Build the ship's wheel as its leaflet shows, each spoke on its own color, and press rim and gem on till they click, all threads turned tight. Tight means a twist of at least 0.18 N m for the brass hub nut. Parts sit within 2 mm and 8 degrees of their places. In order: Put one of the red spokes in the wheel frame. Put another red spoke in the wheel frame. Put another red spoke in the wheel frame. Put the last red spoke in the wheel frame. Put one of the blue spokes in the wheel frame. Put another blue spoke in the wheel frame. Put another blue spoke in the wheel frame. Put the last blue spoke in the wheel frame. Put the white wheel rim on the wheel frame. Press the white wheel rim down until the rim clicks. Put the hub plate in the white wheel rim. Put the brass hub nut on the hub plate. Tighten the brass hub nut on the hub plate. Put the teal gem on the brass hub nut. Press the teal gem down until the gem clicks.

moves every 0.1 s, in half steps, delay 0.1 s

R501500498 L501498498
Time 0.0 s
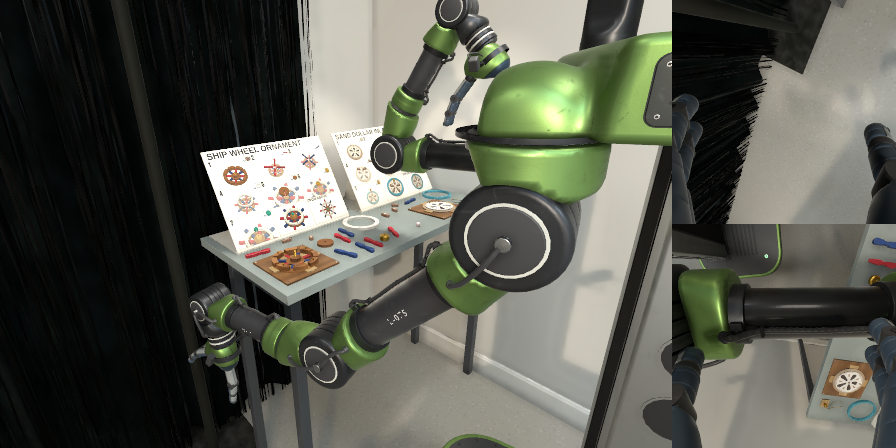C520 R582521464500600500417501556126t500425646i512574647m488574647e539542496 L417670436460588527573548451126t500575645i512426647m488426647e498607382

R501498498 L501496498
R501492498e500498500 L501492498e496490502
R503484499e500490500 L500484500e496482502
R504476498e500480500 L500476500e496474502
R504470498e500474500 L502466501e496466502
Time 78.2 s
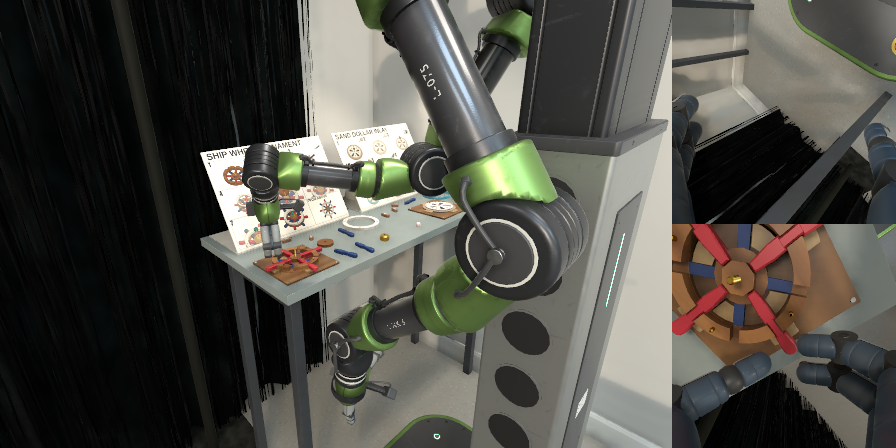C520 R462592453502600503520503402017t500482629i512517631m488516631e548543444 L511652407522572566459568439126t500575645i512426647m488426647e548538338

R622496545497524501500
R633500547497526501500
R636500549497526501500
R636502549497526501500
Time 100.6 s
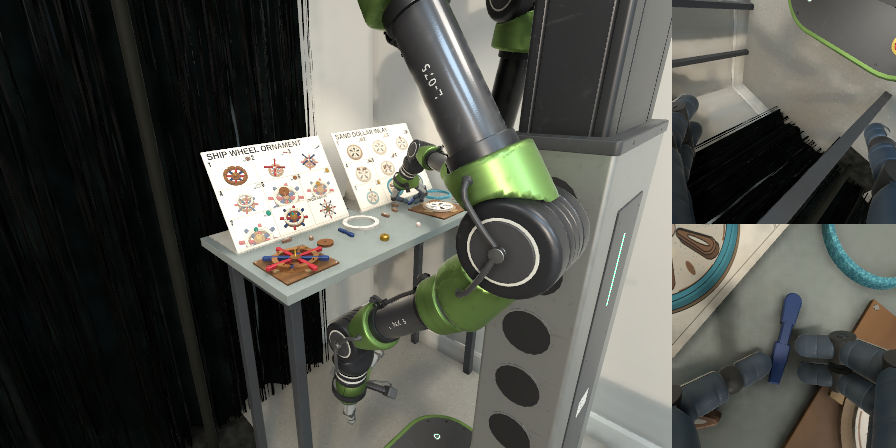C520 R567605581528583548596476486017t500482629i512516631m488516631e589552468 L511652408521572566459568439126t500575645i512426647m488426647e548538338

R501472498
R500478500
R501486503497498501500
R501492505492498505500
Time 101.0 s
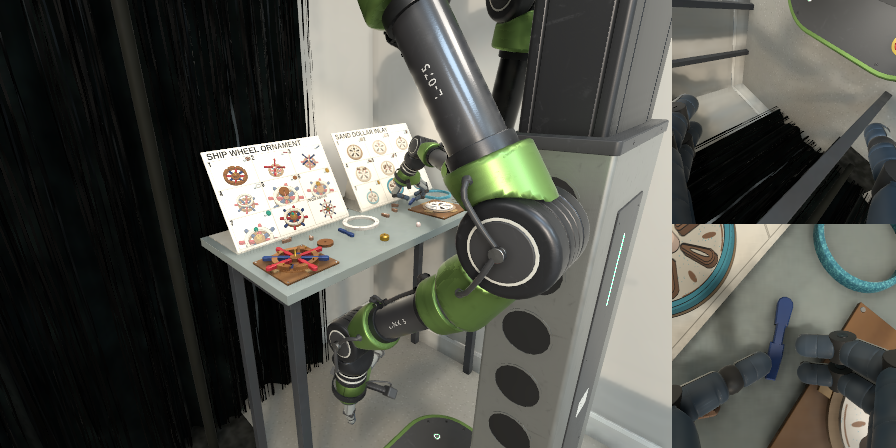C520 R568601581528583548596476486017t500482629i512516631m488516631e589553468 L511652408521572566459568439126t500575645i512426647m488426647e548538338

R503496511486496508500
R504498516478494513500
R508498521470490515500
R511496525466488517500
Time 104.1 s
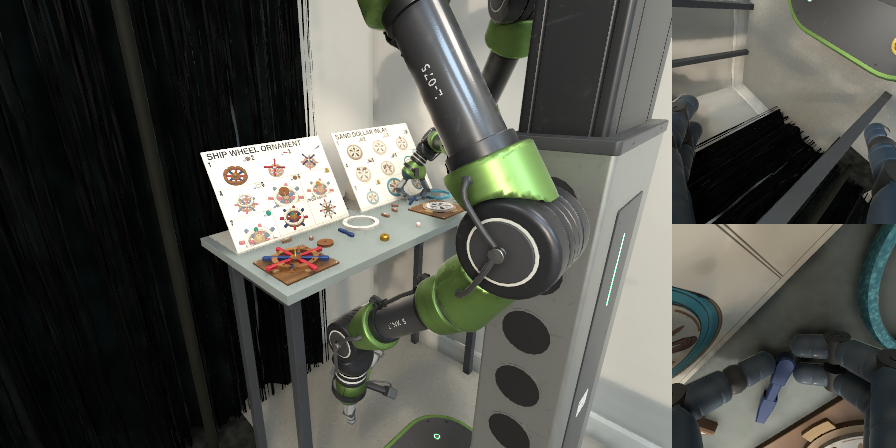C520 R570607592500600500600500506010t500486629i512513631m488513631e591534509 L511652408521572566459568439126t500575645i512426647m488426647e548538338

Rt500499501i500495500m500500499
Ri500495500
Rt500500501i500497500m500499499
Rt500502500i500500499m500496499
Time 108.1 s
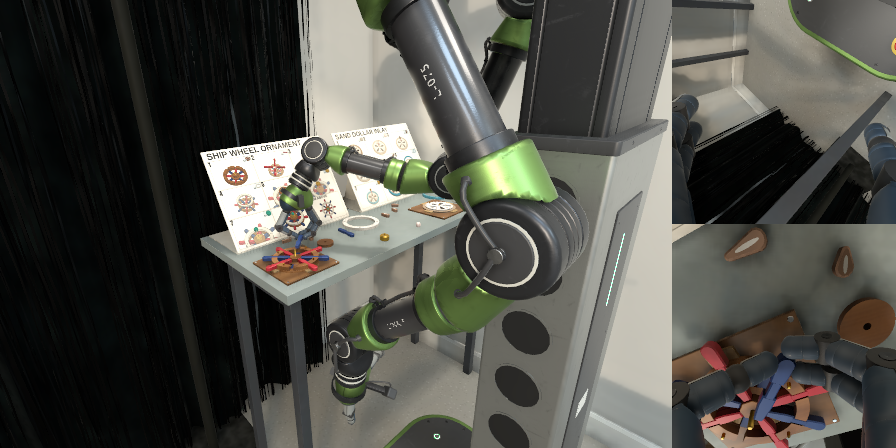C520 R473599484503600498591498541005t500487629i512507630m488512631e567550461 L511652408522572566459568439126t500575645i512426647m488426647e548538338

hold
hold
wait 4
R503498502
Rt500501500m500496498
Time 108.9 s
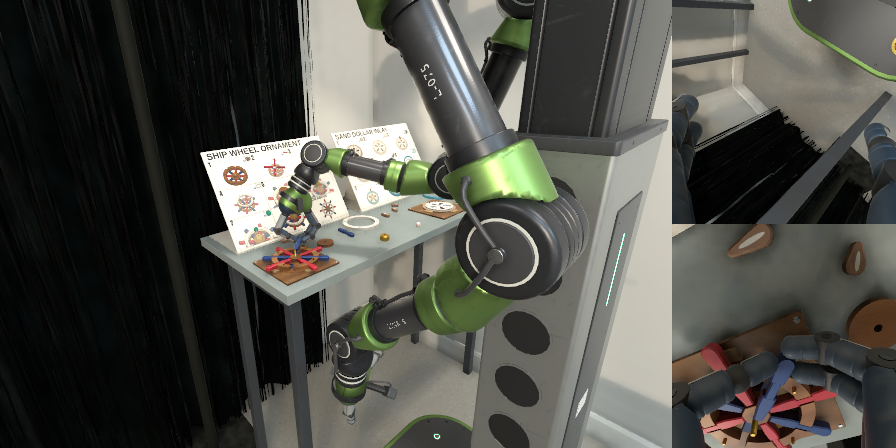C520 R472600484502600498591499541005t500487629i512507630m488512631e567550460 L511652408522572566459568439126t500575645i512426647m488426647e548538338

hold
hold
R501500498
hold
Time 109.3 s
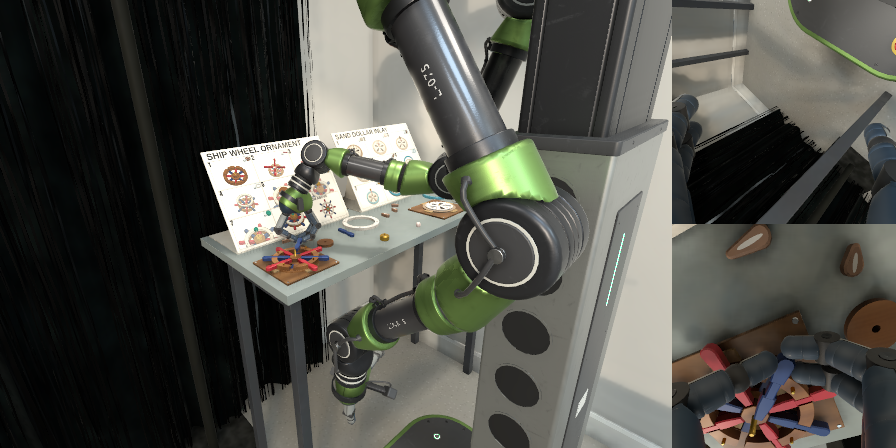C520 R473600484502600498591499541005t500487629i512507630m488512631e567550460 L511652408522572566459568439126t500575645i512426647m488426647e548538338

hold
R501502498501498503500
R502508497500498504500
R502514497
R503516499
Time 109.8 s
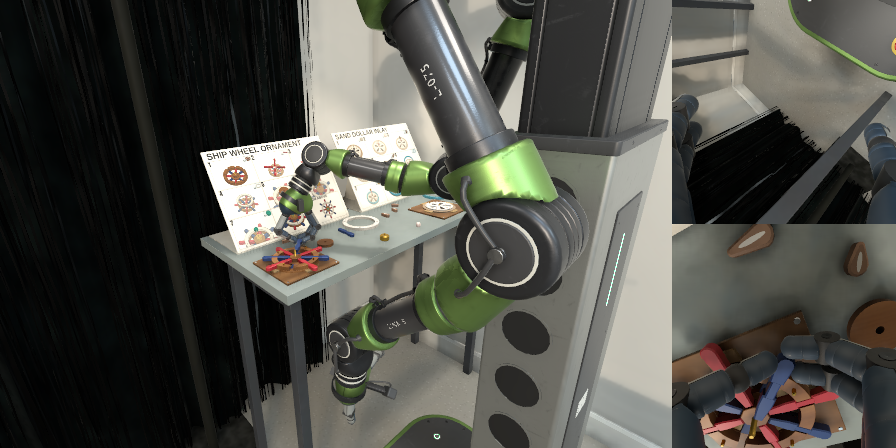C520 R472601484501600498591500541005t500487629i512507630m488512631e568550460 L511652408522572566459568439126t500575645i512426647m488426647e548538338

R502516501
R500512500
R501508498
hold
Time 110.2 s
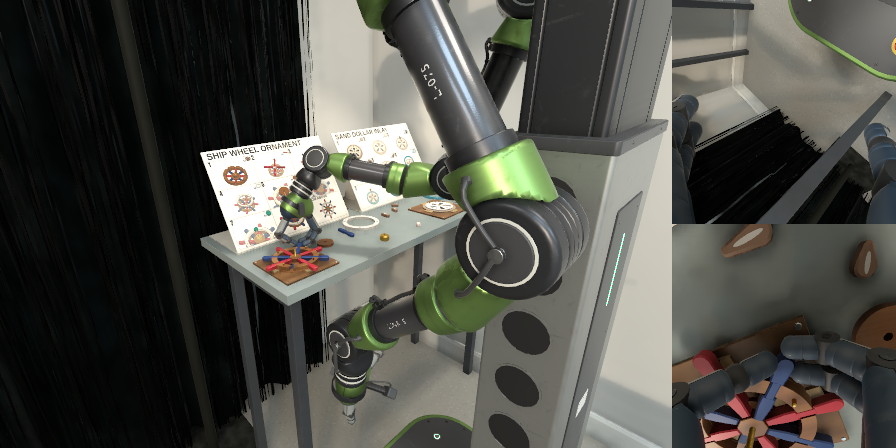C520 R472603484500600498591501541005t500487629i512507630m488512631e568550460 L511652408522572566459568439126t500575645i512426647m488426647e548538338

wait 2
R503498499m500497498
R503496499t500501500m500499500
R502494501t500499500i500501500m500501500
R500490500t500498500i500503500m500502500
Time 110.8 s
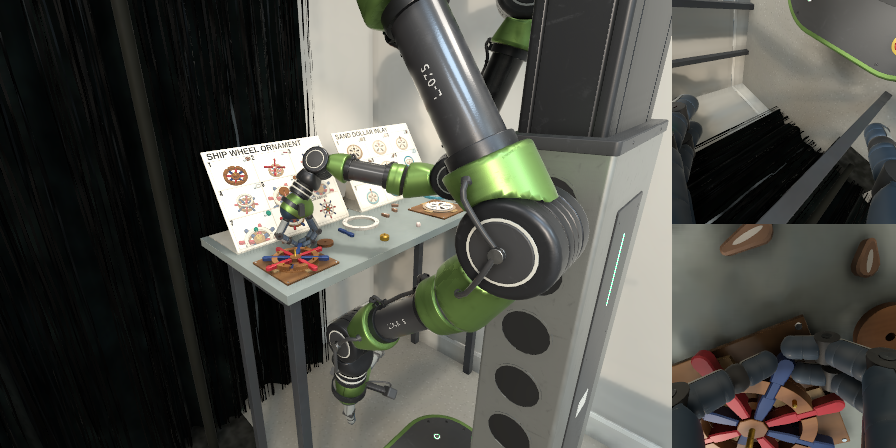C520 R472603484500600498591501541005t500487629i512507630m488512631e568550460 L511652408522572566459568439126t500575645i512426647m488426647e548538338

R500478500t500496500i500504500m500504500
R503464499t500495500i500505500m500504500
R513444505500502500500t500497500i500507501
R527434514502504501500t500499500m500502499
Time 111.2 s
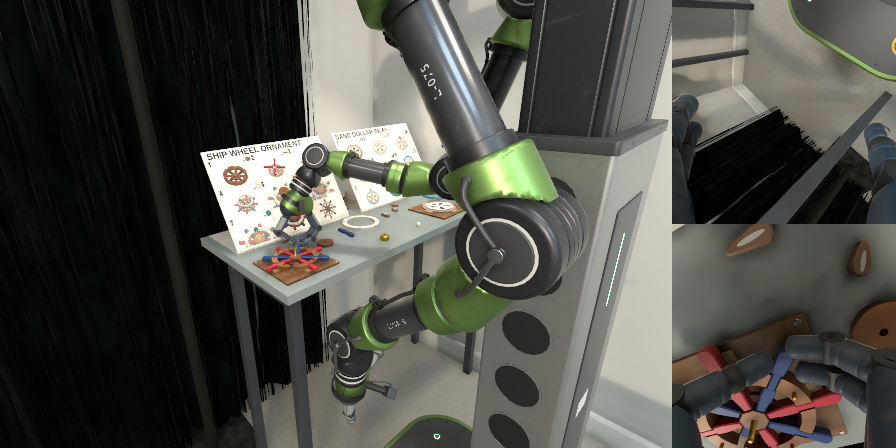C520 R472601484500600498591501541013t500483629i512510630m488516631e568550460 L511652408522572566459568439126t500575645i512426647m488426647e548538338

R549446527502510501500
R570468539501514498500i500502500m500500499
R590486552501518498500
R602496559501520498500i500501500
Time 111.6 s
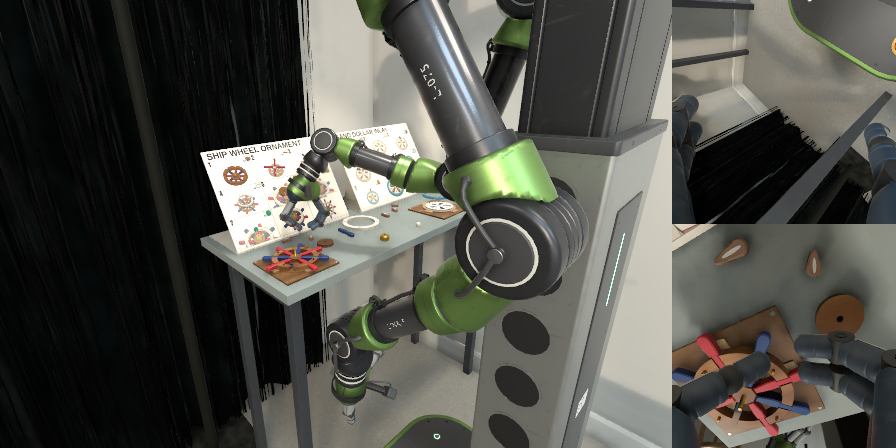C520 R479592488500600498593501537017t500482629i512516631m488517631e572552460 L511652408522572566459568439126t500575645i512426647m488426647e548538338

R612500562503520499500
R612506562503520499500
R600522555501518498500
R583538548501516498500
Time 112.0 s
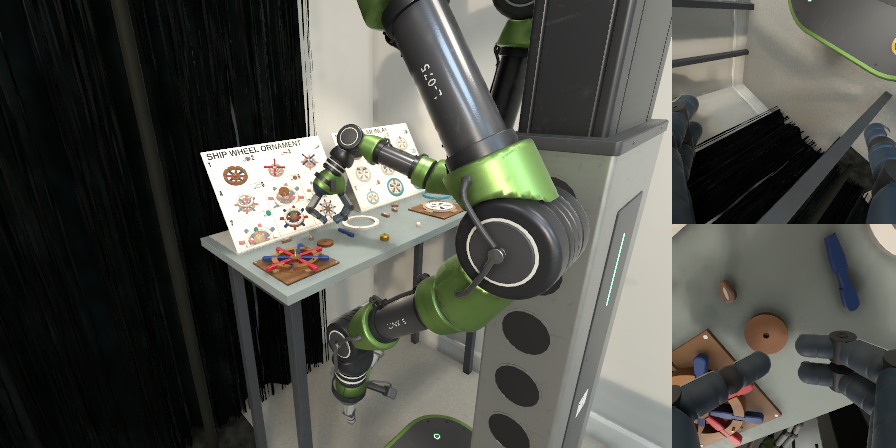C520 R496591498499600499597501526018t500482629i512516630m488517630e584554456 L511652408522572566459568439126t500575645i512426647m488426647e548538338

R559544533501512498500
R539538521
R520524510503504499500
R509510505
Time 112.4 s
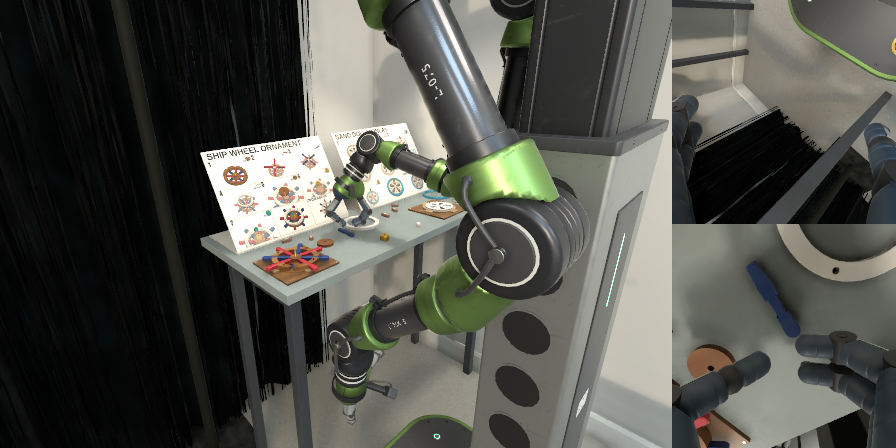C520 R508598504500600499598500519018t500482629i512516630m488517630e590554453 L511652408522572566459568439126t500575645i512426647m488426647e548538338

hold
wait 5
R499500497
hold
hold
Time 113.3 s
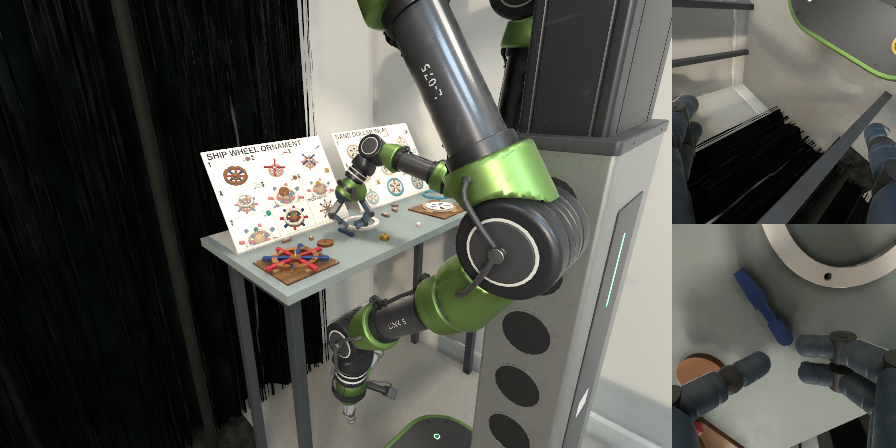C520 R509599505500600500598500518018t500482629i512516630m488517630e591554452 L511652408522572566459568439126t500575645i512426647m488426647e548538338

hold
R502520501
R502538501
R502546501
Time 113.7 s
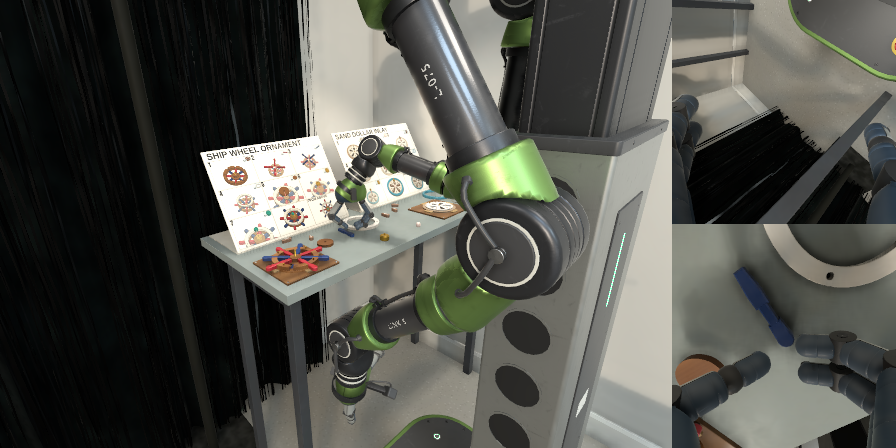C520 R509601505500600500598500518018t500482629i512516630m488517630e591554452 L511652408522572566459568439126t500575645i512426647m488426647e548538338

R503538499
R503524499
hold
hold
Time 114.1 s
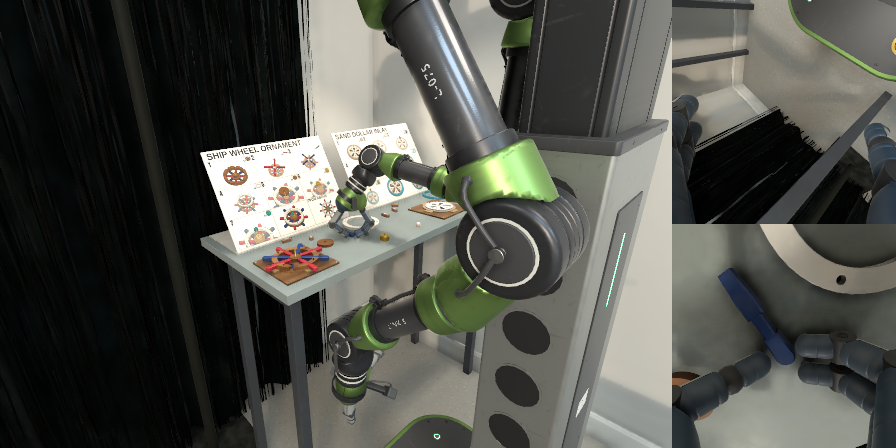C520 R509606505500600500598500518017t500482629i512516630m488517630e591554452 L511651408522572566459568439126t500575645i512426647m488426647e548538338

hold
Rt500503501i500496500m500496500
Rt500504501i500495500m500495500
Ri500495500m500495500
Rt500504501i500495500m500495500
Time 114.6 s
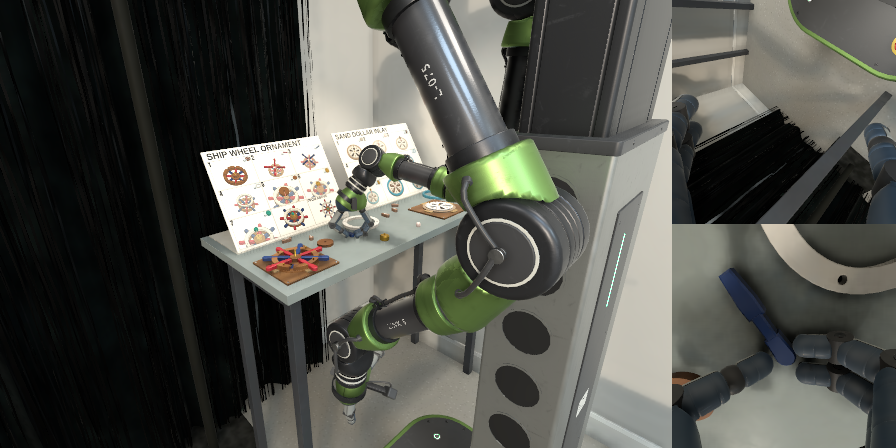C520 R509606505500600500598500518012t500485629i512514631m488514630e591554452 L511652408522572566459568439126t500575645i512426647m488426647e548538338

Rt500499501i500499500m500495500
Ri500501500m500495500
Rm500495500
Rt500500501i500499500m500501500
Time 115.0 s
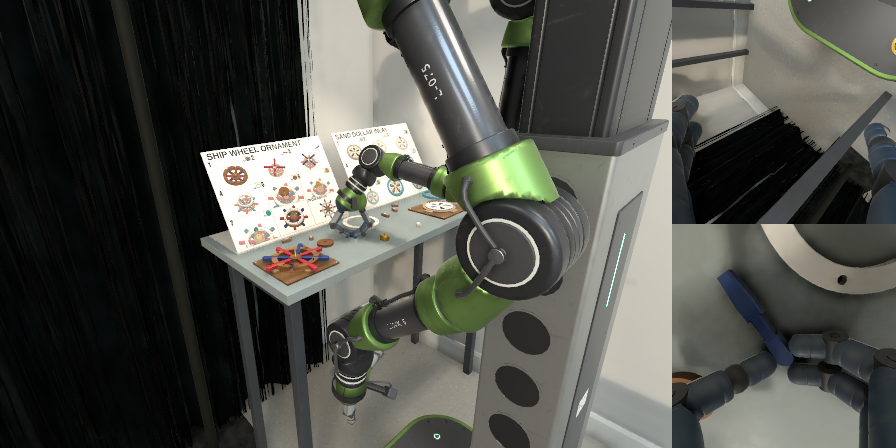C520 R509606505500600500598500518007t500486629i512512631m488509631e591554452 L511652408522572566459568439126t500575645i512426647m488426647e548538338

Rt500502500i500497499m500500499
Rt500502499m500500499
Rt500502499
Ri500497499
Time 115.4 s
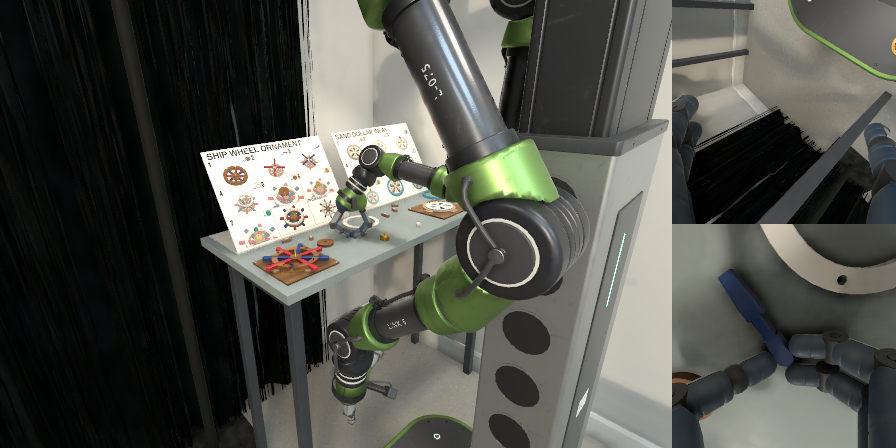C520 R509607505500600500598500518006t500486628i512512631m488507630e591554452 L511652408522572566459568439126t500575645i512426647m488426647e548538338

hold
hold
R500494500
R501482498
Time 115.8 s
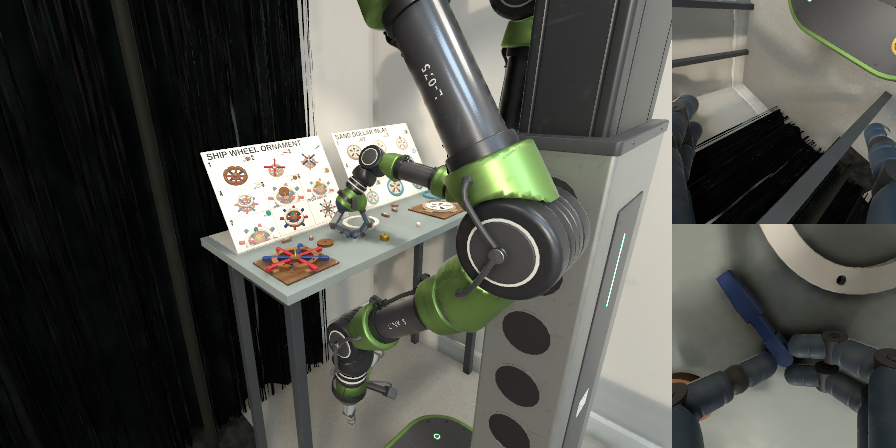C520 R509607505500600500598500518006t500487628i512512631m488507630e591554452 L511652408522572566459568439126t500575645i512426647m488426647e548538338

R498464496500492500500
R495450492500482500500
R492436486502464504500
R490430478507448509500
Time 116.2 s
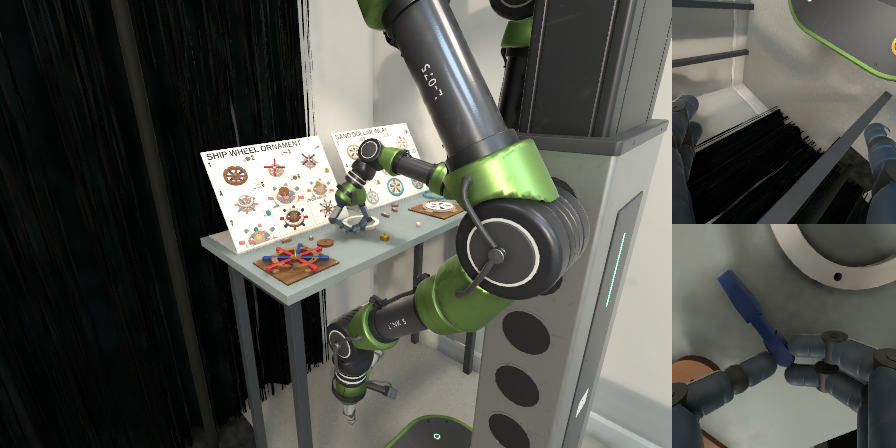C520 R509601504500600500597500524006t500486628i512512631m488507630e591554452 L511651408522572566459568439126t500575645i512426647m488426647e548538338

R487440471514432515500
R485458467520422521500
R484480465523416523500
R482492464524414522500
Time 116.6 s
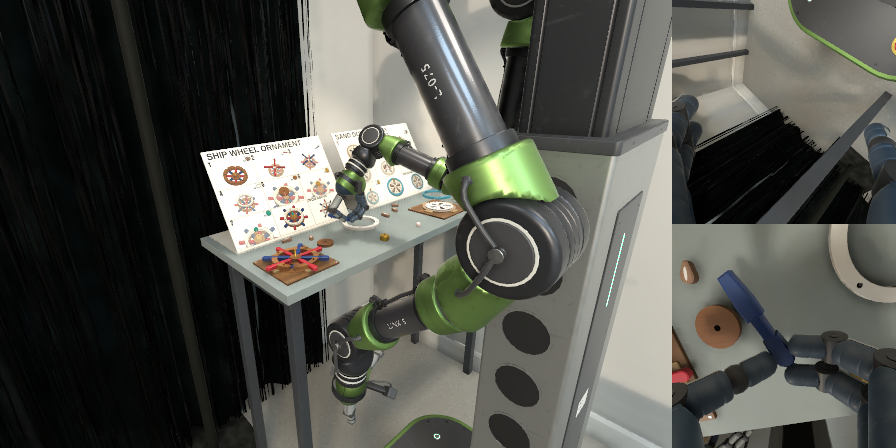C520 R506592500489599507580504559006t500486628i512512631m488507630e590554452 L511652408522572566459568439126t500575645i512426647m488426647e548538338

R481498465526414518500
R481500465529416517500
R481500465533416515500
R482500464534418513500
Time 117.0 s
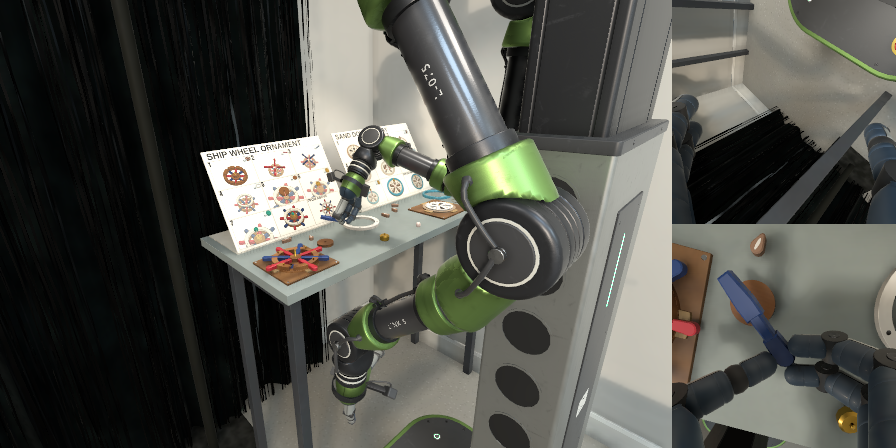C520 R503591494473595514542499591006t500486628i512512631m488507630e592554451 L511652408522572566459568439126t500575645i512426647m488426647e548538338

R482500464537418513500
R482500464537420513500
R481500465539420512500
R481500465542422511500
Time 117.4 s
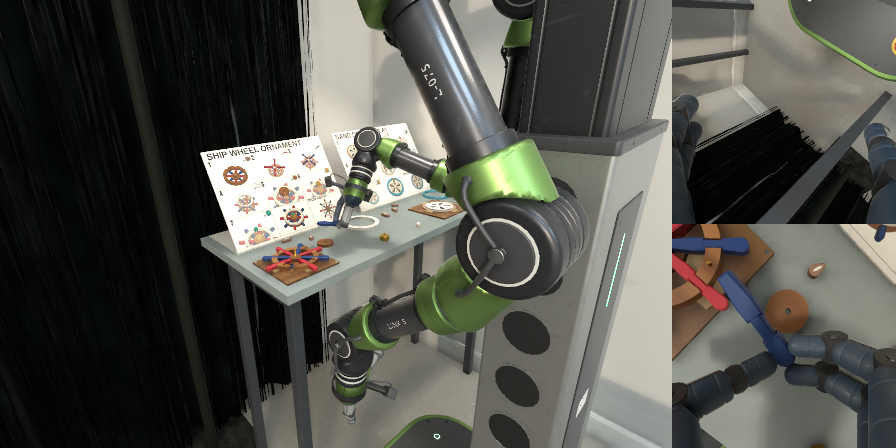C520 R499591488459589517497479598006t500486628i512512631m488507630e592554450 L511651408522572566459568439126t500575645i512426647m488426647e548538338

R481500465543422510500
R481500465544424505500
R481500465542424500500
R481500465543426495500
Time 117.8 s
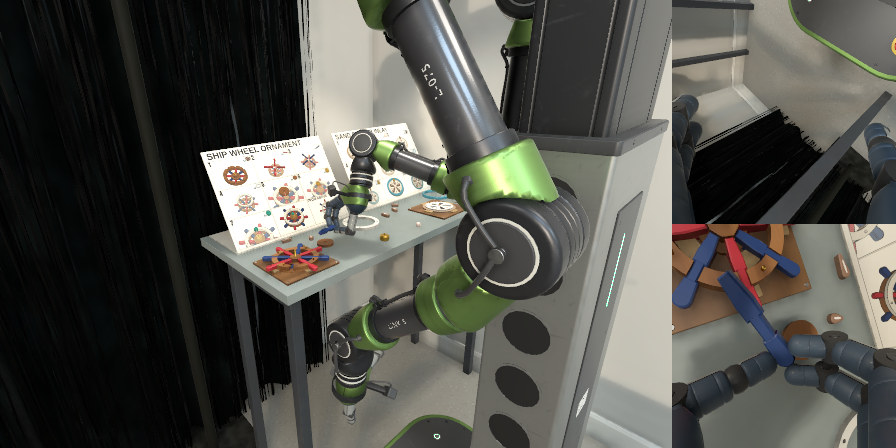C520 R496591483446583517457456579006t500486628i512512631m488507630e593554450 L511651408522572566459568439126t500575645i512426647m488426647e548538338

R481500465544426493500
R480500467545428492500
R480500467543428491500
R478498466544428489500
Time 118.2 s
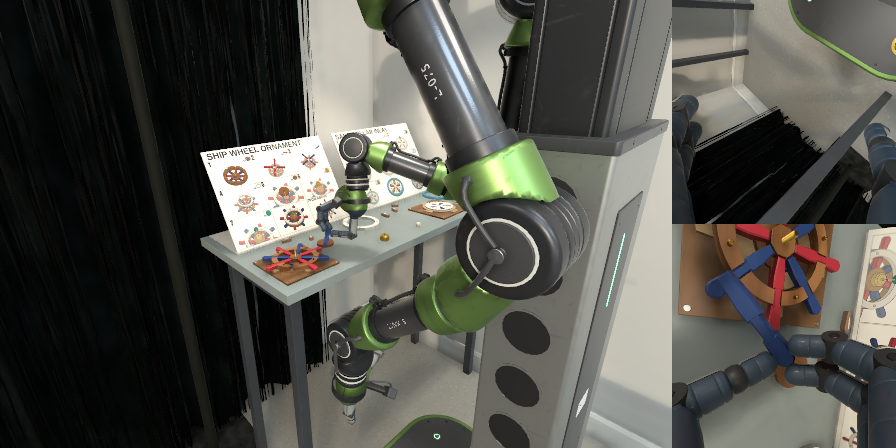C520 R492591477443581514429442541006t500486628i512512631m488507630e592554450 L511652408522572566459568439126t500575645i512426647m488426647e548538338

R479498464544428489500
R479500464542426488500
R480500467543426486500
R480498467543426486500
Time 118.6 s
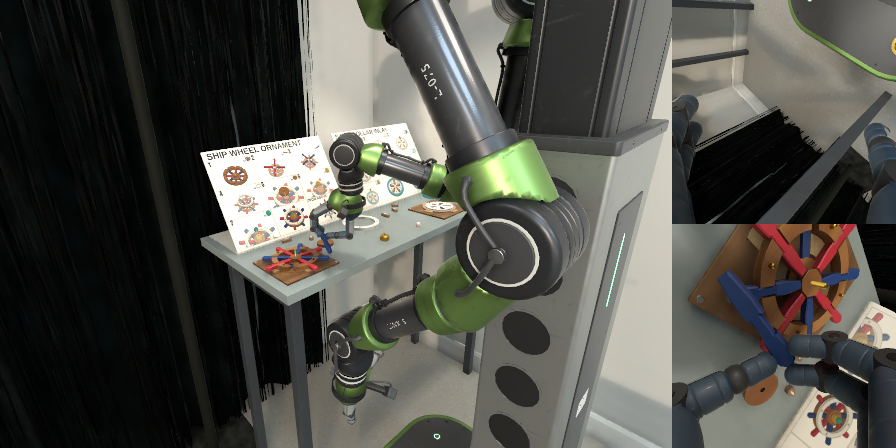C520 R488591471443582510418443493006t500486628i512512631m488507630e589554451 L511652408522572566459568439126t500575645i512426647m488426647e548538338

R478498466541426485500
R478498466540426484500
R478500466540426484500
R480498467540426484500
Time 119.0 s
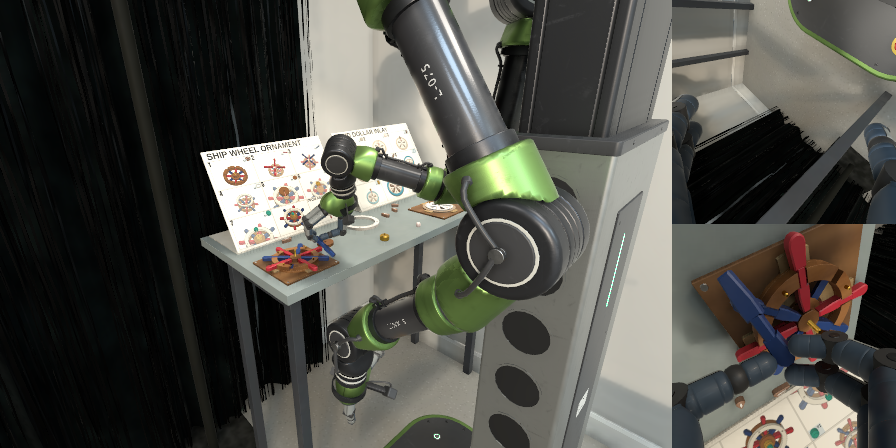C520 R485591466447585505427458446006t500486628i512512631m488507630e586554450 L511652408522572566459568439126t500575645i512426647m488426647e548538338

R480498467539424481500
R480498467537424478500
R478498466535422477500
R478500466533420476500
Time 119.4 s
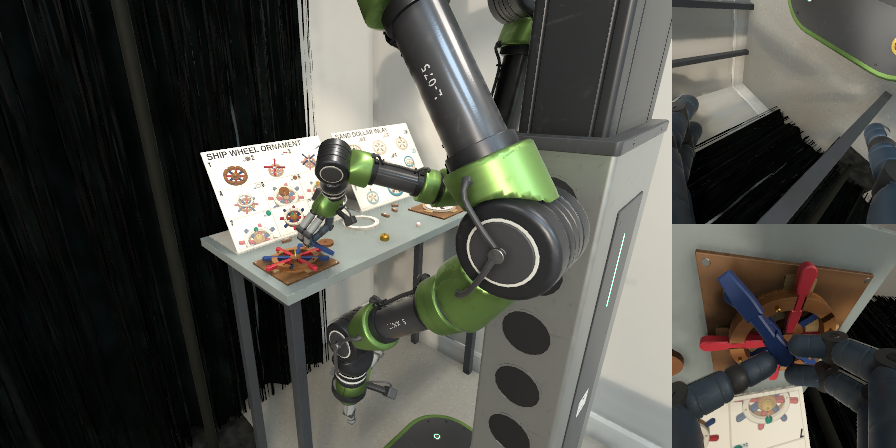C520 R481591460456590503456481412006t500486628i512512631m488507630e583554449 L511652408522572566459568439126t500575645i512426647m488426647e548538338

R478498466530420474500
R478500466528418473500
R477498468526418469500
R477498468522416467500
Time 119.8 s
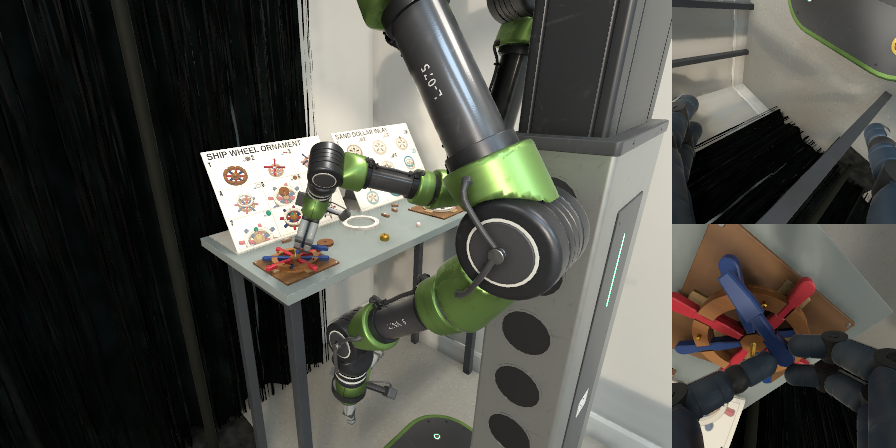C520 R477591454469595501500501400006t500486628i512512631m488507630e579553448 L511652408522572566459568439126t500575645i512426647m488426647e548538338

R476498467518416462500
R476498467514414462500
R476500467510414464500
R477504468509414470500
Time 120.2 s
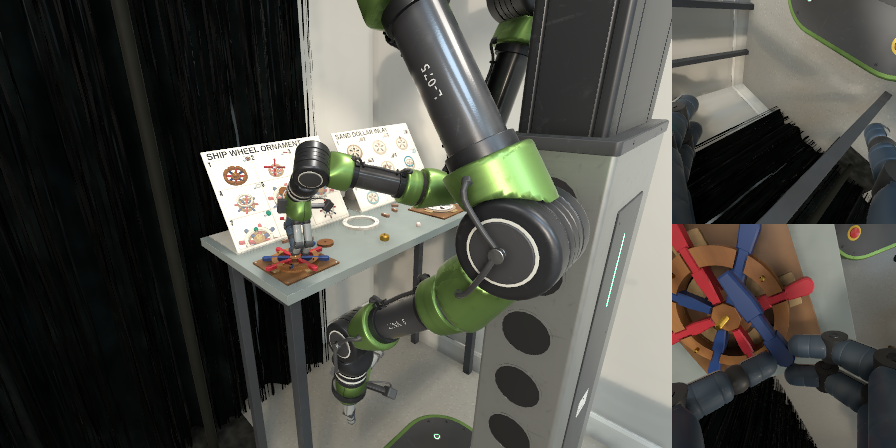C520 R474591449491600501548505412006t500486628i512512631m488507630e572552446 L511652407522572566459568439126t500575645i512426647m488426647e548538338

R482518471505424480500
R487534476503436490500
R491544483501454498500
R496544491500470500500
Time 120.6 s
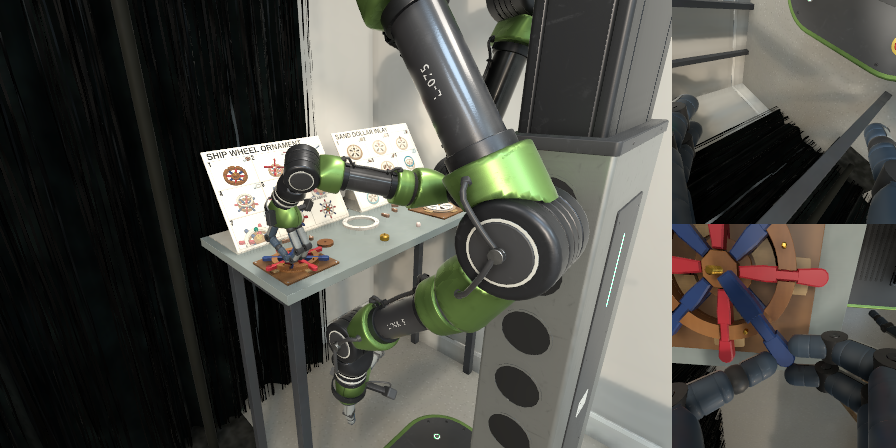C520 R470595444503600503580500441006t500486628i512512631m488507630e567551446 L511652407522572566459568439126t500575645i512426647m488426647e548538338

R499530495499484502500
hold
hold
Rt500501501i500497498
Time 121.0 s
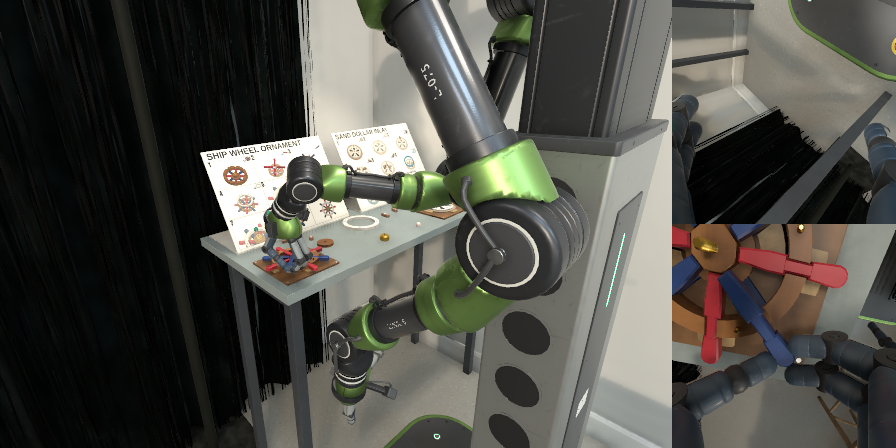C520 R470600443502600503586500449006t500486628i512512631m488507630e569551446 L511652408522572566459568439126t500575645i512426647m488426647e548538338

R502500501
hold
Rt500502499i500496498m500499500
hold
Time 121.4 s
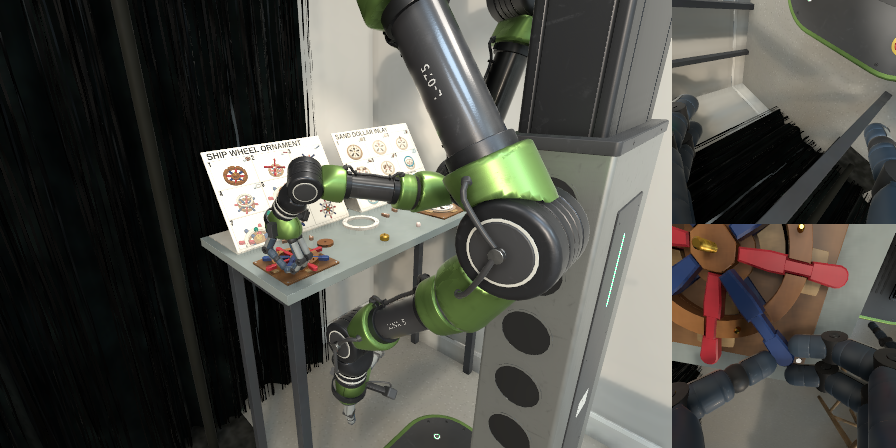C520 R470600443502600503586500449006t500486630i512512631m488507630e569551446 L511652408522572566459568439126t500575645i512426647m488426647e548538338

R502500501
hold
hold
R503502502501500503500
R504504505501498505500
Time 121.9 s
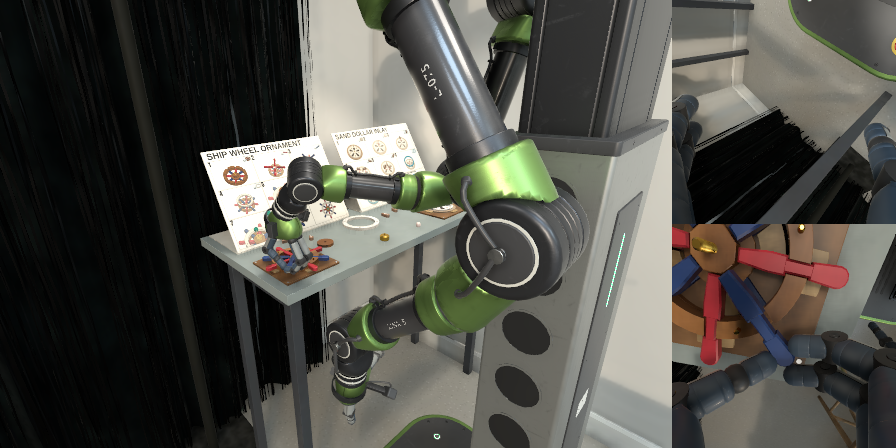C520 R470600443502600503586500449005t500486629i512512631m488506630e569551446 L511652408522572566459568439126t500575645i512426647m488426647e548538338

R504510505
R503514502
R502516501
R500514500
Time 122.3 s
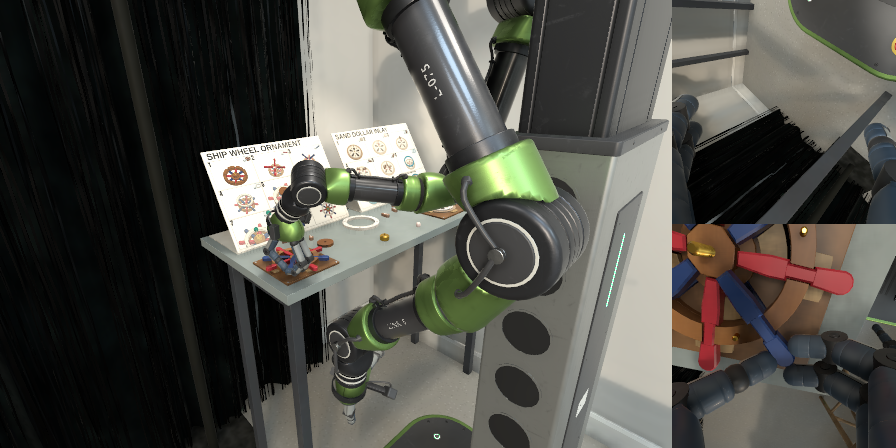C520 R470602444499600503586502450005t500486629i512511631m488506630e571552446 L511652408522572566459568439126t500575645i512426647m488426647e548538338

R502510501
hold
hold
hold
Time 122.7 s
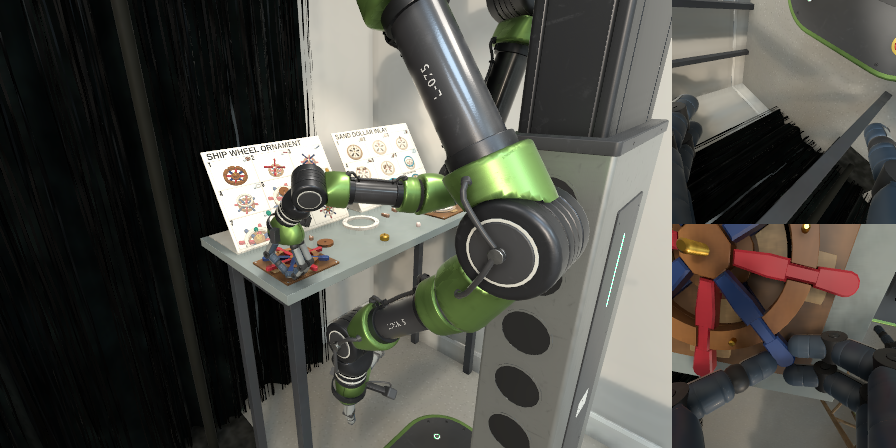C520 R470604444500600503586502450005t500486629i512511631m488506630e571552446 L511652408522572566459568439126t500575645i512426647m488426647e548538338

R501500498
R501500498497498501500
R501498498493498500500
R500498500488498500500
R500498500486500501500
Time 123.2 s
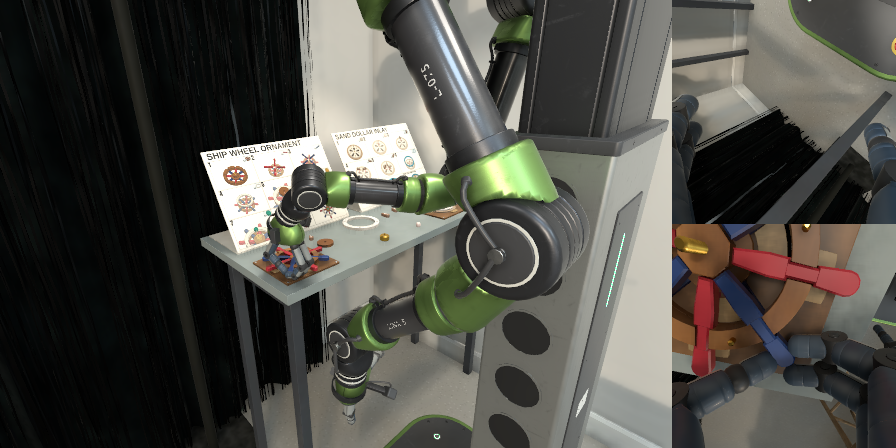C520 R470604443499600502587502450005t500486629i512511631m488506630e571552446 L511652407522572566459568439126t500575645i512426647m488426647e548538338

R502500501487500502500
R502500501
hold
hold
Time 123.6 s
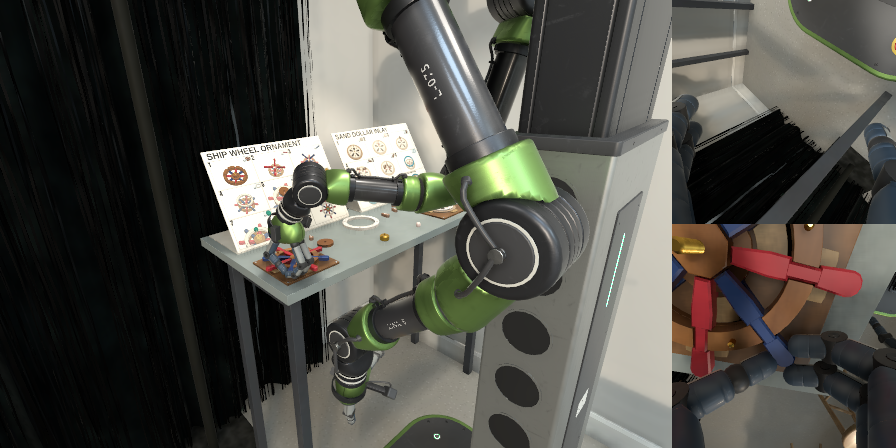C520 R470604443499600495587498450005t500486629i512511631m488506630e571552447 L511652408522572566459568439126t500575645i512426647m488426647e548538338

hold
Ri500498499
R503496499t500499500i500499500
R503494499t500498500i500502500m500502500
R502490501t500497500i500503500m500503500
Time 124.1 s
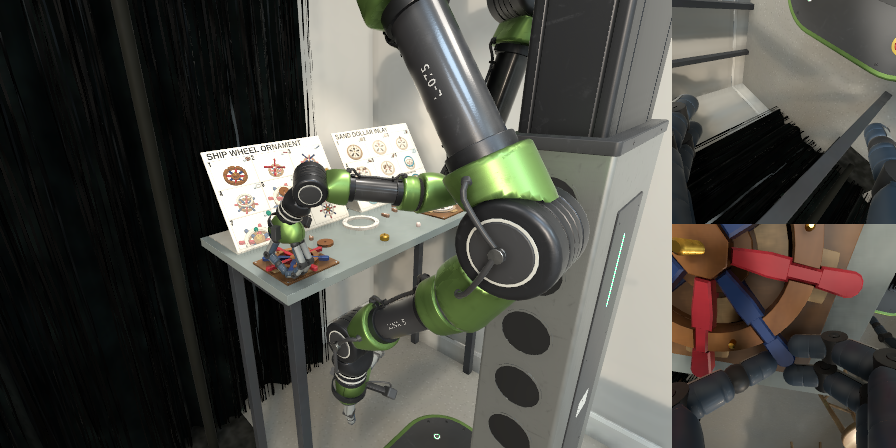C520 R470604443499600495587498450006t500486629i512512631m488506630e572552447 L511652408522572566459568439126t500575645i512426647m488426647e548538338

R500480500t500496500i500504500m500505500
R501464503500502500500t500492500i500508500m500512501
R508444514500508500500t500485500i500515500m500520501
R518430529500518500500t500479510i500521507m500525508
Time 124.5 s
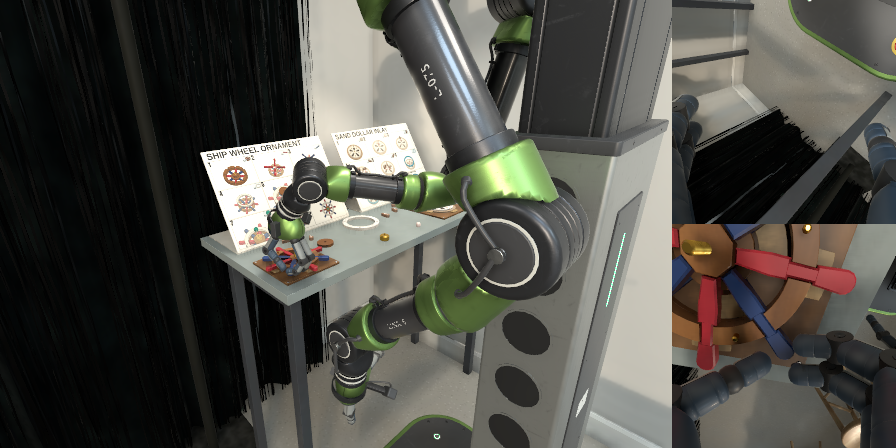C520 R470601443499600495587498450016t500481629i512516631m488512630e571552447 L511652408522572566459568439126t500575645i512426647m488426647e548538338

R532426556500534500500t500478515i500525515m500527516
R545432581501550498500t500477513i500526513m500527514
R557454607501566498500t500475507i500522507m500523507
R565476621502576497500t500472502i500524502m500524502
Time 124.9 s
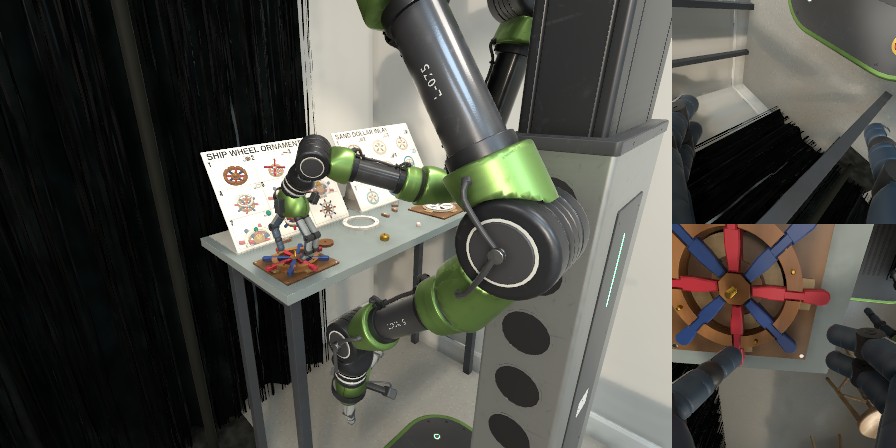C520 R474589451498600495577499437073t500454643i512545644m488545645e573552448 L511652407522572566459568439126t500575645i512426647m488426647e548538338

R571492631502582497500t500481501i500518501m500518501
R573498635502584497500t500489500i500512501m500512501
R574500637502586497500t500495500i500508500m500508500
R574500637502586497500
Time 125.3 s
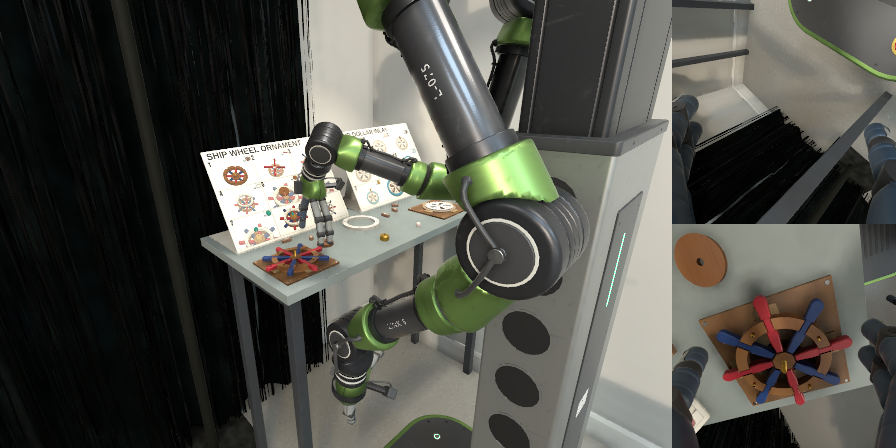C520 R485586472497600496542498409125t500428646i512569647m488570647e577553451 L511652408522572566459568439126t500575645i512426647m488426647e548538338

R572502636502586497500
R572502636503584495500
R572500636503584495500
R574502637503584495500
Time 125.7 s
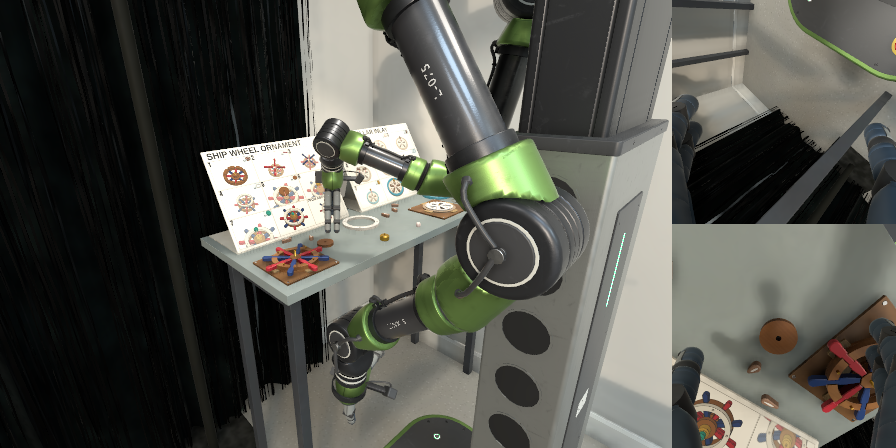C520 R497586494497600498494498400126t500425646i512574647m488574647e577553455 L511652408522572566459568439126t500575645i512426647m488426647e548538338

R574510637502586497500
R573522635500584496500
R564536622500576496500
R555546603502564497500
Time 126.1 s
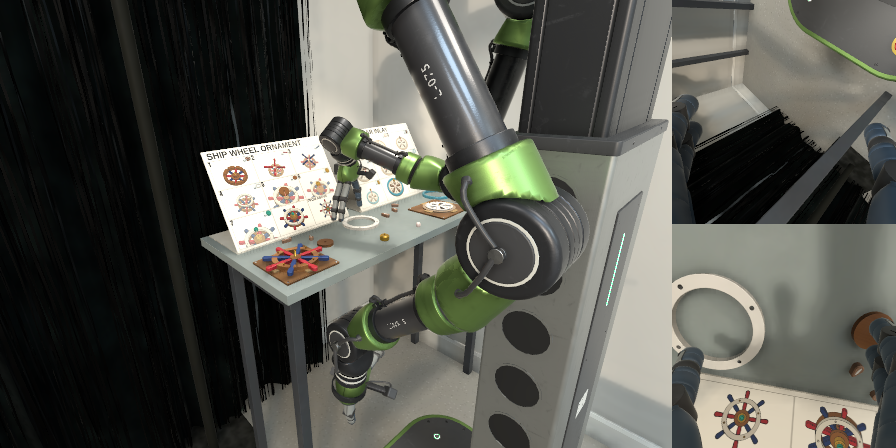C520 R509588517498600499448498415126t500425646i512574647m488574647e574552461 L511652408522572566459568439126t500575645i512426647m488426647e548538338

R539546572501544498500
R526536546501528498500
R514522523
R507510509503508499500
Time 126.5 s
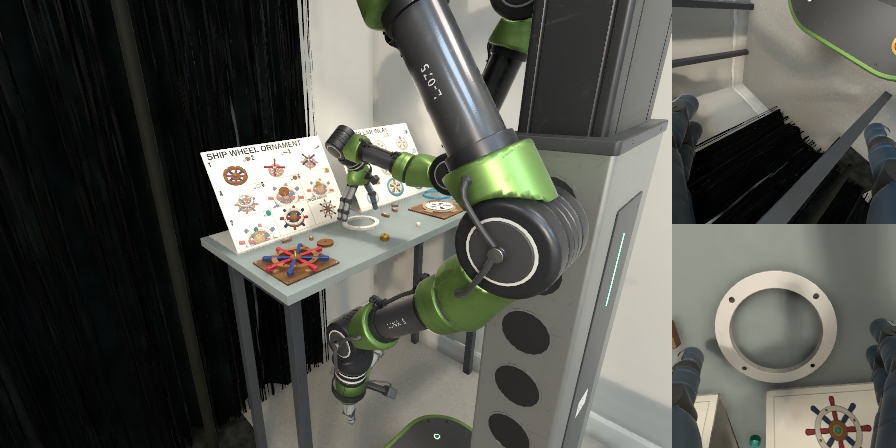C520 R517595531499600499425499434126t500425646i512574647m488574647e571550467 L511652408522572566459568439126t500575645i512426647m488426647e548538338

hold
hold
R501498498500500500500
hold
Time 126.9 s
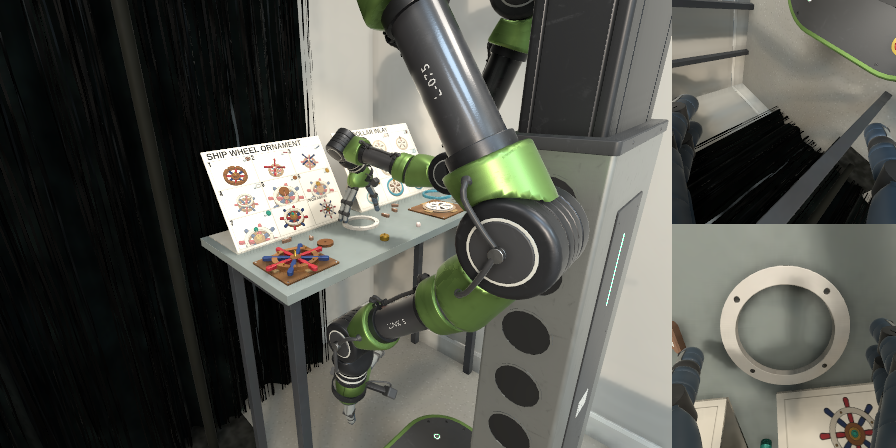C520 R517596533500600500423500437126t500425646i512574647m488574647e571550468 L511652408522572566459568439126t500575645i512426647m488426647e548538338

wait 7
R503500499
hold
R501508498
R500522496
R500534496
R501538498
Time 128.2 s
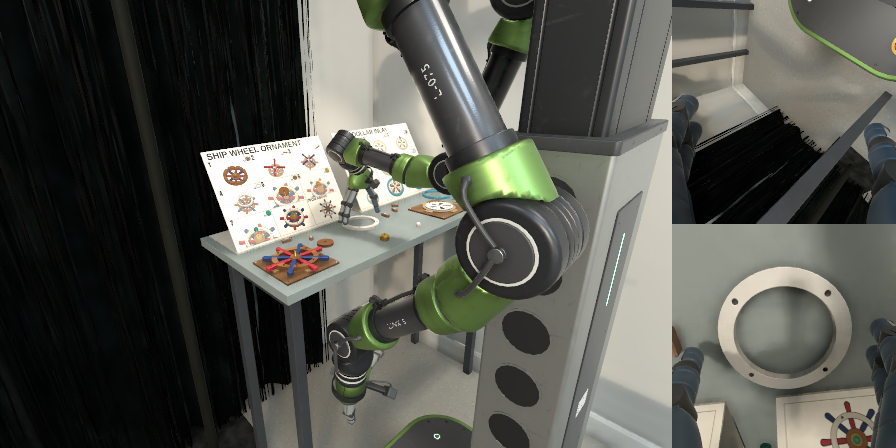C520 R517598532500600500423500437126t500425646i512574647m488574647e571550468 L511652408522572566459568439126t500575645i512426647m488426647e548538338

R501530498
hold
hold
hold
